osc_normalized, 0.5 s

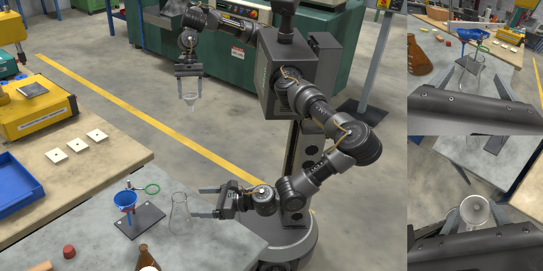R 438 186 283, -2 47 -88, 100 0 -3, 64. L 411 607 135, 93 -25 -26, -26 -96 0, 91. Camera 412 1394 955, -2 -81 -58, -100 2 0

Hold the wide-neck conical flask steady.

[0.009, -0.036, 0.014, -0.123, -0.040, 0.006, -0.06, 0.000, 0.000, 0.000, 0.000, 0.000, 0.000, -0.65]
